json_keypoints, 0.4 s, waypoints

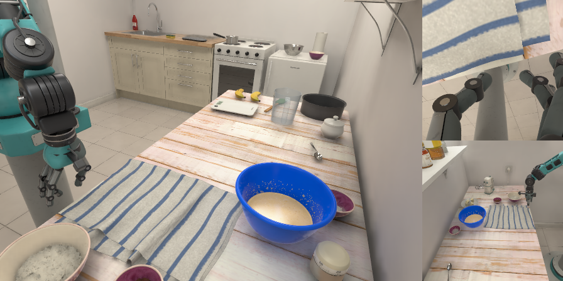R 179 490 74, -4 -6 -100, 97 -26 -3, 29, tips 0 -8 122, 19 62 123, 0 35 125, -19 61 123. Camera 470 960 461, -81 -34 -48, -41 91 5
{"arm": {"points": [184.1, 496.9, 193.5, 155.6, 496.2, 74.4, 202.4, 483.5, 73.2], "thumb": [0.0, -8.3, 121.9], "index": [19.3, 62.4, 122.9], "middle": [0.0, 35.1, 124.9], "ring": [-19.3, 61.4, 123.2]}}

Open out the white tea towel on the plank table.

{"arm": {"points": [185.1, 498.3, 176.4, 158.7, 495.5, 57.3, 201.3, 484.0, 56.3], "thumb": [0.0, -7.9, 121.8], "index": [19.3, 61.9, 123.2], "middle": [0.0, 30.9, 123.4], "ring": [-19.3, 61.3, 123.3]}}
